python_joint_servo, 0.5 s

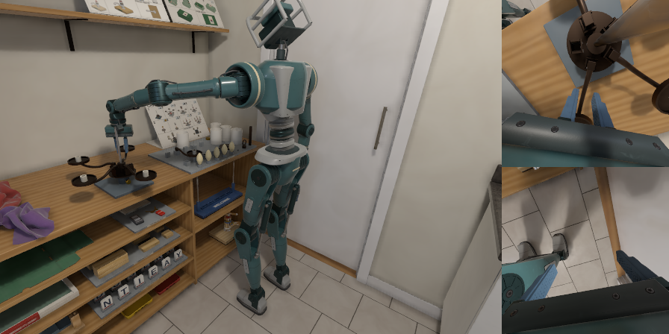R joints 1 27 -84 35 -156 9 60, 83 -329 482, 0 0 -100, 0 -100 0, 110. L joints 81 56 -101 49 -81 72 -40, 521 530 943, 1 0 -100, 54 84 0, 25. Torso joints 500. Base. Camera -727 1040 1421, 60 -69 -41, -74 -67 5
right.servo_j([0.022, 0.466, -1.460, 0.608, -2.715, 0.163, 1.046])
right.gripper.move(0.110)
left.servo_j([1.407, 0.971, -1.768, 0.854, -1.414, 1.251, -0.698])
left.gripper.move(0.025)
torso.move(0.500)
base.move(0.000, 0.000, 0.000)

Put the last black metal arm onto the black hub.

left.servo_j([1.459, 1.000, -1.759, 1.176, -1.511, 1.277, -1.046])
